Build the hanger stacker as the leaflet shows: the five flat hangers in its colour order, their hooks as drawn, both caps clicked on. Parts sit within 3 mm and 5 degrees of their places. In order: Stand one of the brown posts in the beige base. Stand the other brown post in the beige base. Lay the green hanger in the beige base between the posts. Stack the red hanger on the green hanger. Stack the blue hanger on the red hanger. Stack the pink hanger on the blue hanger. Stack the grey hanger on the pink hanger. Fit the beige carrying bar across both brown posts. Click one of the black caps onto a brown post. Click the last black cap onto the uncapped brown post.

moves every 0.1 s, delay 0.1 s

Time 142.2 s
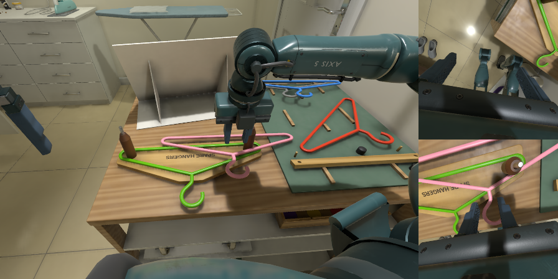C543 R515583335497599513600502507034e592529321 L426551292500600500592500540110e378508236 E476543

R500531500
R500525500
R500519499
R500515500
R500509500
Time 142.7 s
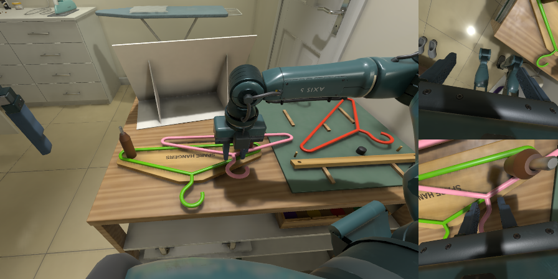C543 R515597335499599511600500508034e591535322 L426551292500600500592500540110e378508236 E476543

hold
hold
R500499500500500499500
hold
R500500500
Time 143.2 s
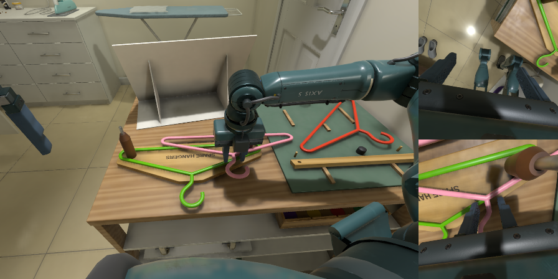C543 R515598335499599510600500508034e590535322 L426551292500600500592500540110e378508236 E476543

hold
R500500500500503500500
R500500499500505500500e500495500
R500500499500504500500e501495500
Re501498500
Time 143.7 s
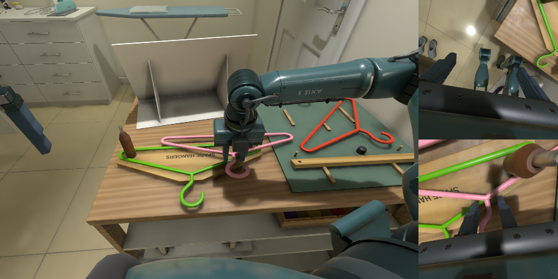C543 R515598335500599511600500503034e590534323 L426551292500600500592500540110e378508236 E476543

hold
hold
R500500500500500500466
hold
hold
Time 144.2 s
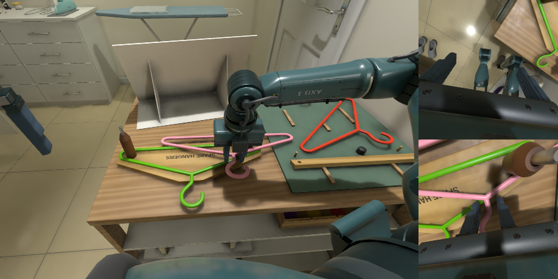C543 R515598335500599510600500502026e590534323 L426551292500600500592500540110e378508236 E476543

hold
hold
hold
R500499500
R500493498
R500485495501500500500
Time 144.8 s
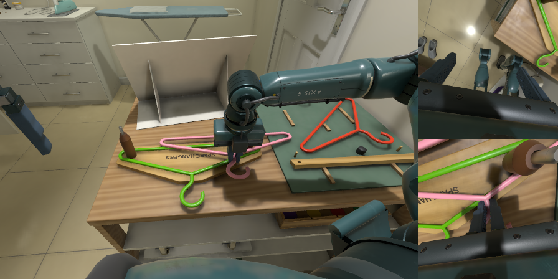C543 R515598335500599510600500502009e590534323 L426551292500600500592500540110e378508236 E476543

R500477495504500500500
R500471497507500500500
R500462499510500500500
R502455501513500500500
R505454504514500500500
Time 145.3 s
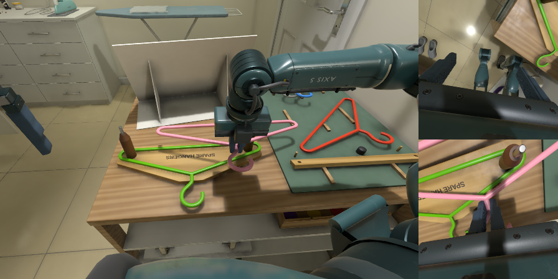C543 R515585333500598520600500502009e591530321 L426551292500600500592500540110e378508236 E476543

R511458509512500500500
R523475521507499499500
R534492532503499498500
R539501537501499498500e528511478
R539503538501498498500e524510479
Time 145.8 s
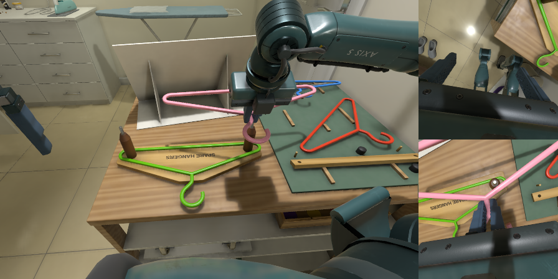C543 R525568342501593537600498503009e599527315 L426551292500600500592500540110e378508236 E476543

R539503537501498498500e520509481
R539505537500498497500
R537513534
R532525530501499499500
R521538519
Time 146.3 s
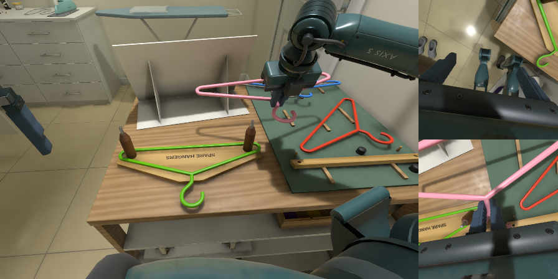C543 R546571362503593537600494506009e609532305 L426552292500600500592500540110e378508236 E476543

R509546509
R502543502
R501533500
R500517499500500500500
hold
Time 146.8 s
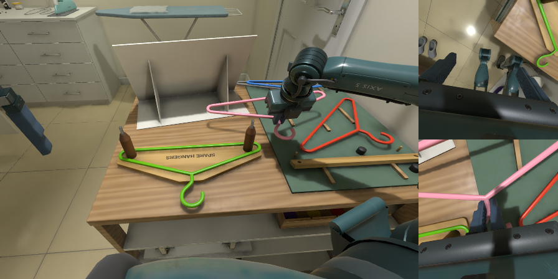C543 R552592367503593538600494507009e612537303 L426552292500600500592500540110e378508236 E476543

hold
hold
R499507500498500500500
R500514500497500500500
R500517500496500499500
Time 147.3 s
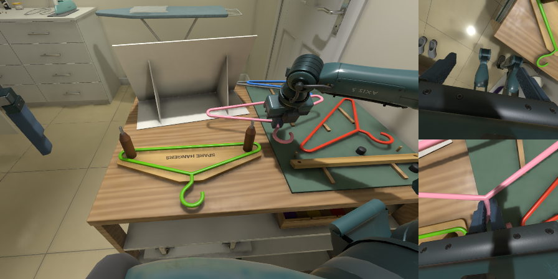C543 R551595367503593536600494507009e611538304 L426552292500600500592500540110e378508236 E476543

R500516500497500499500
R500514500
R500511500
R500506499
hold
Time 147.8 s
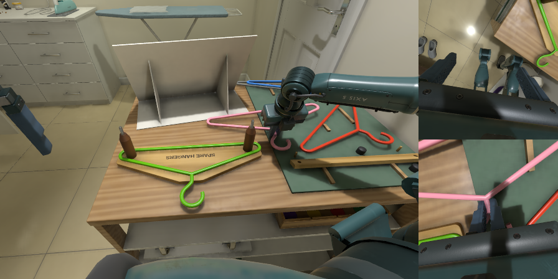C543 R551603367504595532600493507009e610539306 L426552292500600500592500540110e378508236 E476543

hold
hold
R500500500500500500513
hold
hold
hold
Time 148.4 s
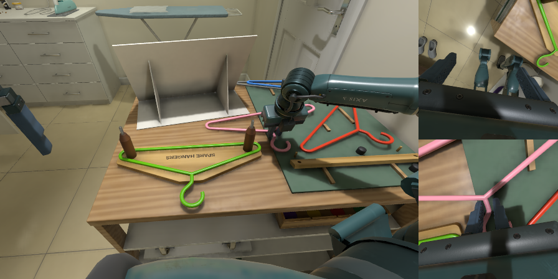C543 R551603367504595532600493507022e610539305 L426552292500600500592500540110e378508236 E476543

R500493501
R500480501
R504467500500499501500
R512459500499497501500
R525463500499493501512
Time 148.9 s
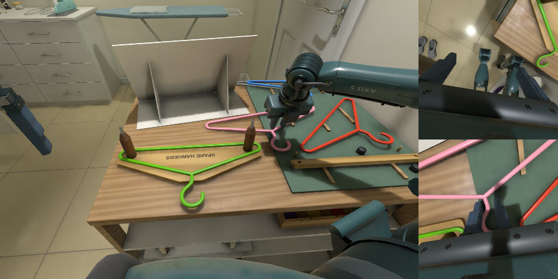C543 R553593367503595533599494508022e611538304 L426552292500600500592500540110e378508236 E476543

R541477501500488501500
R551490501501485502500
R554498501501484502500
R555500501500484502500e513510468
R555500501500484501500e509511473
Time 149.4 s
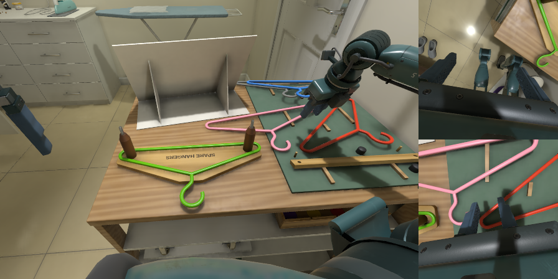C543 R577584368493594533595497532034e620540288 L426551292500600500592500540110e378508236 E476543

R554499500501484501500
R554499500501484502500
R555500500501484502500
R555500500501484501500
R552500500501485501500
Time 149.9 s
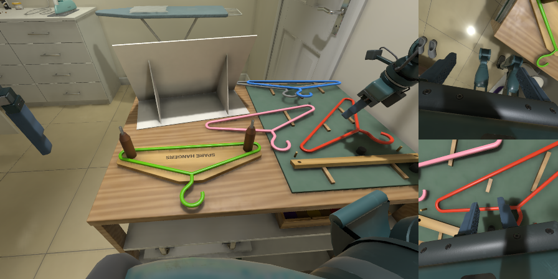C543 R607583368480593530582499558034e624543277 L426551292500600500592500540110e378508236 E476543

R546499500500487501500
R533499500500490500500
R515500500
hold
hold
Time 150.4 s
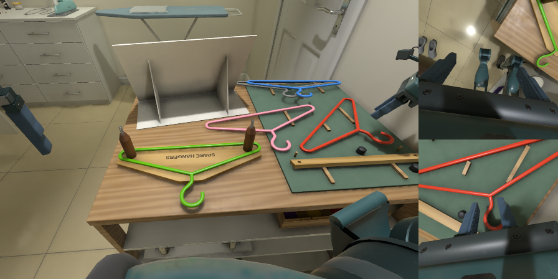C543 R624583368474593526570500571034e623542280 L426551292500600500592500540110e378508236 E476543

R501509500499500498500
R501518501497500497500
R500525501495500495500
R500528500495500494500
R500525500497500496500
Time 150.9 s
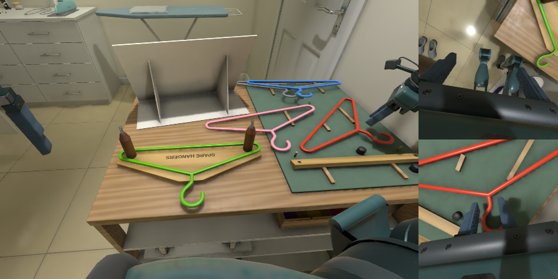C543 R624591368479595521570500571034e623542282 L426551292500600500592500540110e378508236 E476543

R500519500
R500515500
R500512500
R500508500
hold
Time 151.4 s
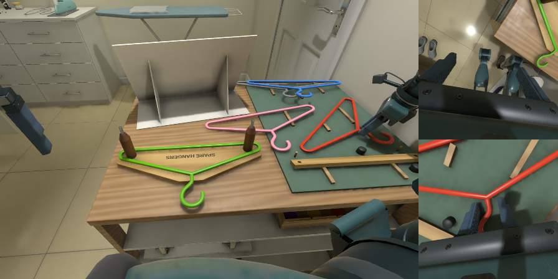C543 R624601368481596520571499571034e622541283 L426551292500600500592500540110e378508236 E476543

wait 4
R500499500
hold
hold
hold
R500500500500500500466
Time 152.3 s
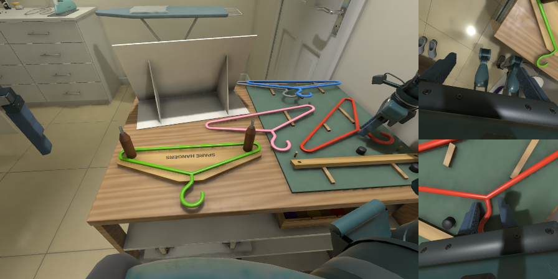C543 R623601369481596520571499571034e622541283 L426551292500600500592500540110e378508236 E476543

hold
hold
hold
hold
hold
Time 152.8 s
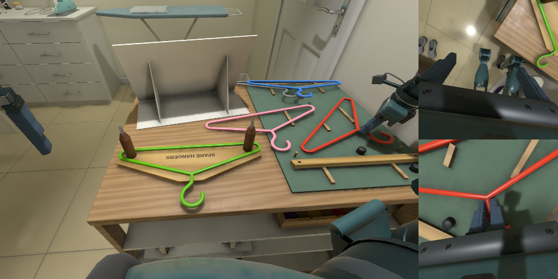C543 R623601369481596520571499571009e622541283 L426551292500600500592500540110e378508236 E476543

R500495499
R499485499e499503499
R496471498501501501500e502505495
R491459498503503503500
R485453496504504504500
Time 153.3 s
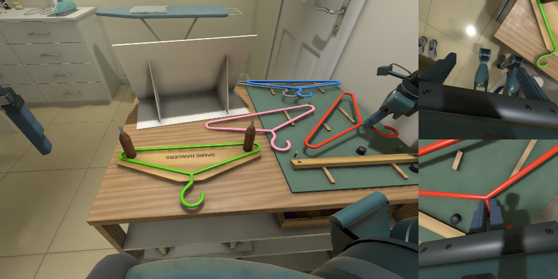C543 R622592368481596521572499570008e623542282 L426551292500600500592500540110e378508236 E476543

R478453494504505504500
R469460490503506504500
R460470487502507503500e503505488
R453482485501507502500e502507490
R450491484500508501500e501505494
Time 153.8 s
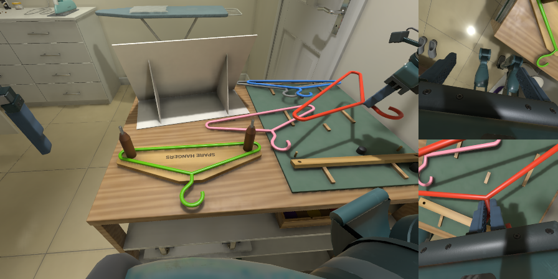C543 R607570363478593530579499561008e625544276 L426551292500600500592500540110e378508236 E476543

R449496484500508501500e501502495
R448498484500508501500e500499500
R448498484500508501500e499499504
R448498484500507501500
R449498483500507500500
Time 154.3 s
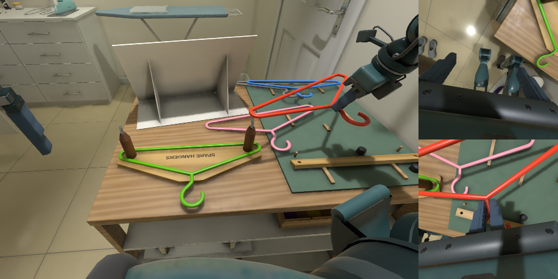C543 R579569354483593533588499548008e625545274 L426552292500600500592500540110e378509236 E476543

R449499483499508500500
R448499483499508501500
R449498483500508501500
R449498483500508500500
R449499483500508500500
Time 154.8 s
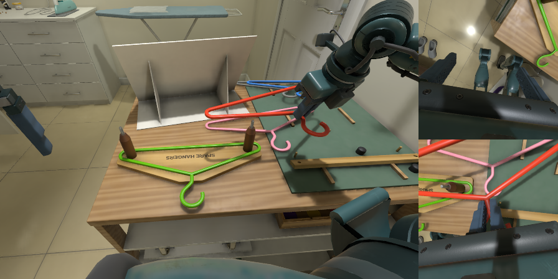C543 R551568344488593535594499535008e621540286 L426552292500600500592500540110e378509236 E476543

R449500484500508500500
R449500483500508501500e467480544
R449500483500508501500e459477544
R449500483500508500500e454476543
R449501483500508500500
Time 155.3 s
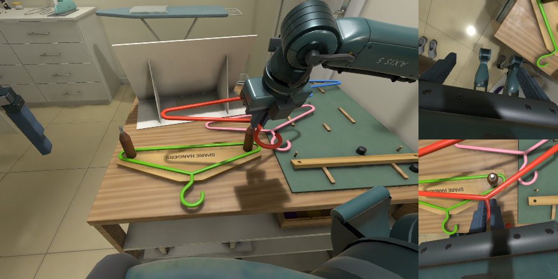C543 R524568335493593537598499521008e605529310 L426551292500600500592500540110e378508236 E476543

R449501483500507500500
R448501482500507501500
R449501482500508501500
R453502484500507500500e440486515
R460501487500506500500e449488508
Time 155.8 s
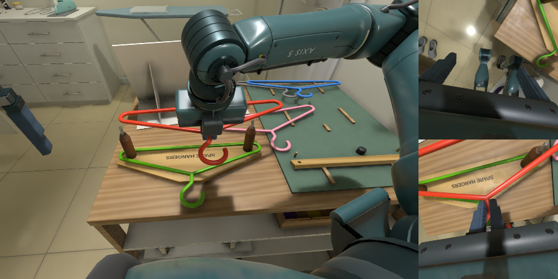C543 R496569325498593537600499507008e573520328 L426552292500600500592500540110e378508236 E476543

R473500491
R488500495501501501500
hold
R500500500
hold
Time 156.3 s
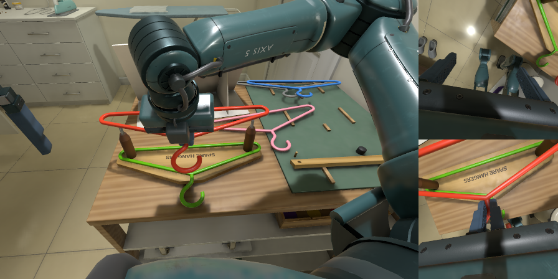C543 R487569322499593537600500502008e557516330 L426551292500600500592500540110e378508236 E476543

R500505501
R501513500499501500500
R501524500
R501533500500500500500
R500539500
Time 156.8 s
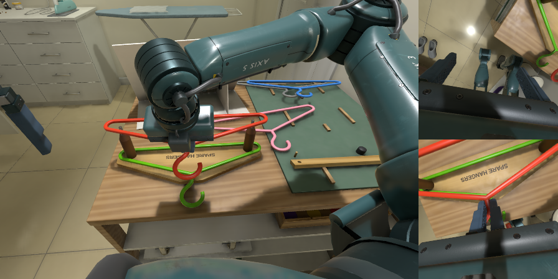C543 R487577322500593536600500502008e557519331 L426551292500600500592500540110e378508236 E476543

R500541500
R501538500e495517503
R501531500
R500523500
R500518500
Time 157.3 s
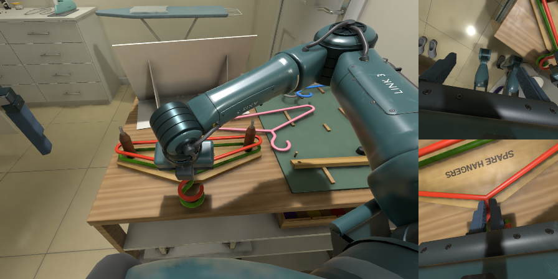C543 R487596322500593536600500502008e555529333 L426551292500600500592500540110e378508236 E476543

R500512500
hold
hold
hold
R500502500500500500511
hold
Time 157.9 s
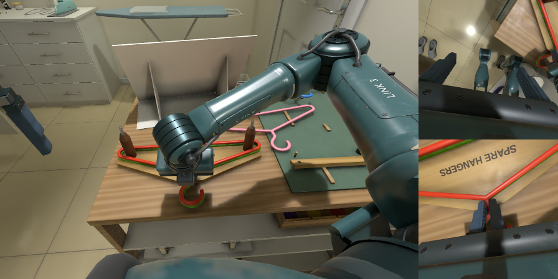C543 R487600322499593537600500502008e554532334 L426551292500600500592500540110e378508236 E476543

hold
hold
R500501500
R500504500
R500505500
hold
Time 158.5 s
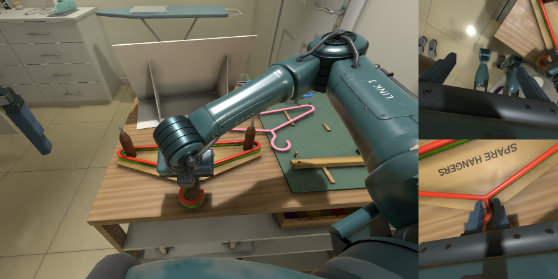C543 R487601322499593537600500502019e554533334 L426551292500600500592500540110e378508236 E476543

hold
R500500500500500500481
hold
hold
hold
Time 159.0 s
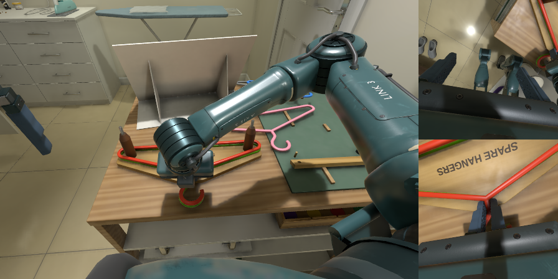C543 R487602322499593537600500502010e554533334 L426551292500600500592500540110e378508236 E476543

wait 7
R500501499
hold
hold
R500501499500499500513
hold
hold
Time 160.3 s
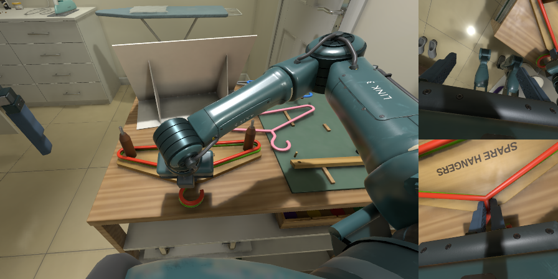C543 R487602322500593537600500501014e553533334 L426551292500600500592500540110e378508236 E476543

hold
R499493501
R499479501
R500464501
R502452501e508472495
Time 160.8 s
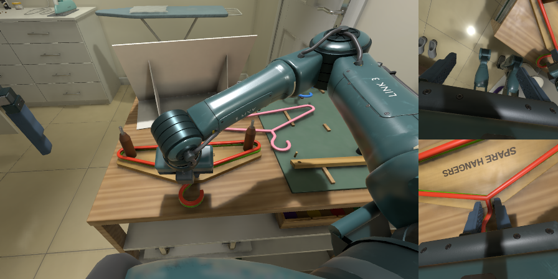C543 R487596322499593537600500502022e554531334 L426551292500600500592500540110e378508236 E476543

R512451505500501500512
R527459511500502500500
R540474517500502500500
R548486521501502500500
R552493522501502499500
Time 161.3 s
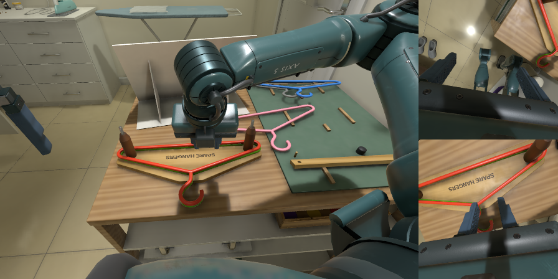C543 R500576328500593537600500500034e569521329 L426551292500600500592500540110e378508236 E476543

R552495522501502499500
R552496523501503500500e554510469
R552496523501503500500
R552496524501502500500
R552497525501502499500
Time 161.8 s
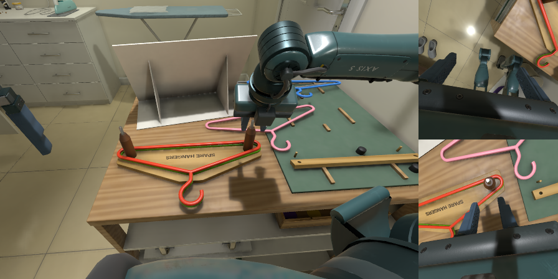C543 R528573340502592539600500496034e600527314 L426551292500600500592500540110e378508236 E476543

R551498526501503499500
R550499526501503499500
R550500527501502500500
R550501528502502500500
R549502529502502499500
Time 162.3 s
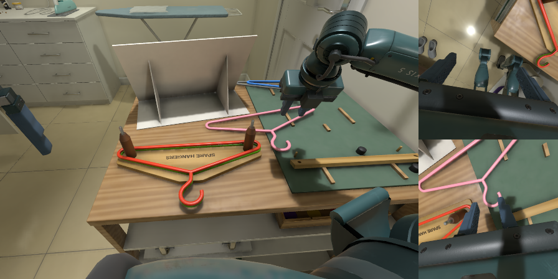C543 R556572355504591540600500491034e616536296 L426552292500600500592500540110e378508236 E476543

R548503530501503499500
R548503530501503500500
R548504531502502500500
R547504531502502499500
R547504532501502499500
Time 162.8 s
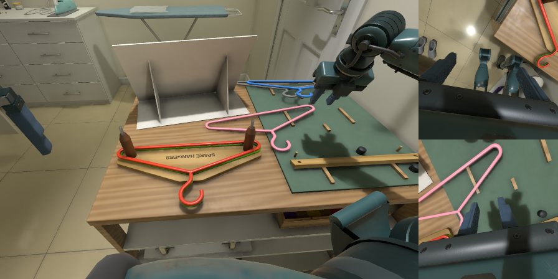C543 R582574371506590542599500487034e621540287 L426551292500600500592500540110e378508236 E476543

R546504532501502499500
R546505532502503500500
R546504532502503500500
R547504532502502499500
R546504532502502499500
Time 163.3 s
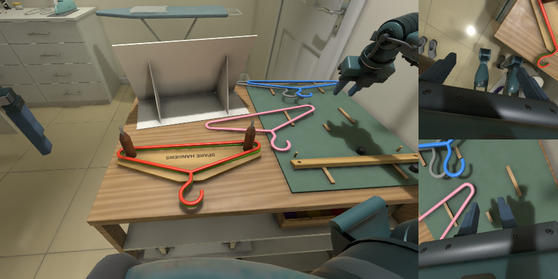C543 R607576388508590543598500482034e619539291 L426551292500600500592500540110e378508236 E476543

R546504532502504499500e485493524
R544503531e482490528 Le501498500
R539502529
R528499521502501500500
R511500510
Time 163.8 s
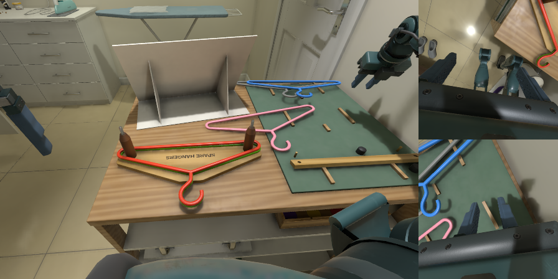C543 R631579404510589545598500479034e611535304 L426552292500600500592500540110e378508236 E476543

R502499503
hold
hold
hold
R499500501 B500499503
B500499506
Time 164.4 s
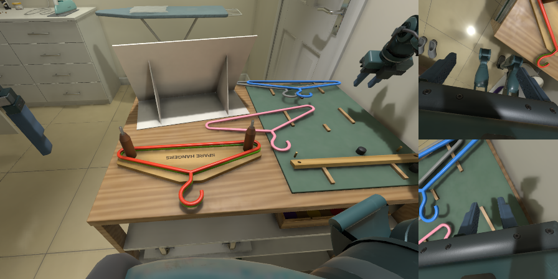C543 R632578405510588546598500478034e608535307 L426552292500600500592500540110e378508236 E476543

B500498509
B499497511
B499496514
B499496515
B500496516
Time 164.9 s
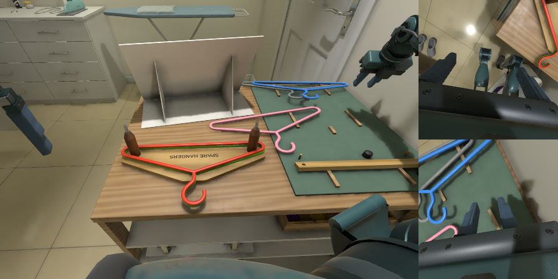C543 R632579406510588546598500478034e608535308 L426552292500600500592500540110e378508236 E476543

B500496517
B500496516
B499496515
B499496513
B499497512
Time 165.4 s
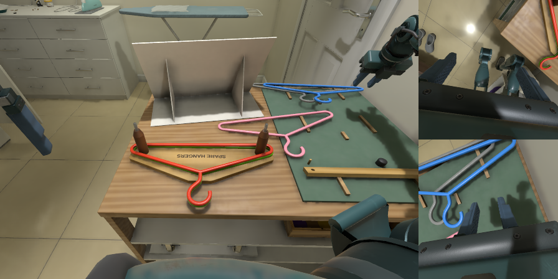C543 R632579406510588546598500478034e608535308 L426552292500600500592500540110e378508236 E476543

B500498509
B500499506
hold
B500499501
B500499501
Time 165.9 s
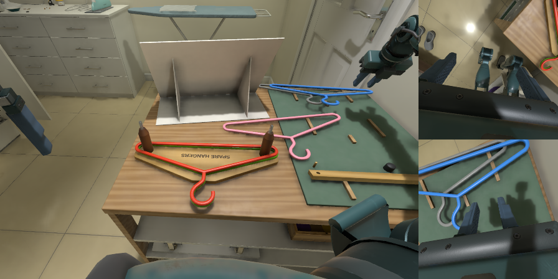C543 R632579406510588546598500478034e608535308 L426552292500600500592500540110e378508236 E476543

B500499502
B500500503
B500499505
B500499506
B500498506
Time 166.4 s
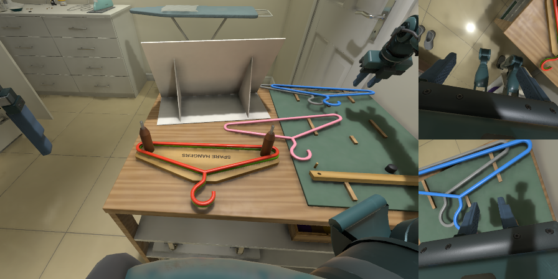C543 R632578406510588546598500478034e608535308 L426552292500600500592500540110e378508236 E476543

B499498506
B499498507
B500498508
B500498508
B500498509
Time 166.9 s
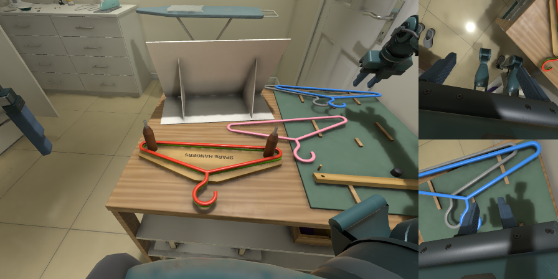C543 R632578406510588546598500478034e608535308 L426552292500600500592500540110e378508236 E476543

B499498509
B500498509
B500498508
B500498508
B499498508
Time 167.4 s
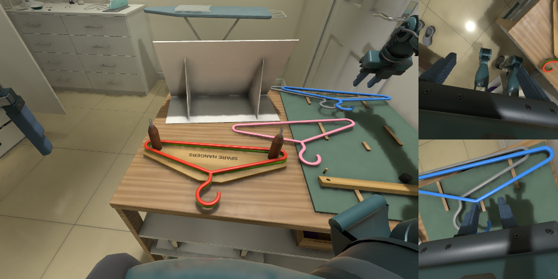C543 R632579406510588546598500478034e608535308 L426552292500600500592500540110e378508236 E476543

B499498508
B500498507
B500500498
hold
hold
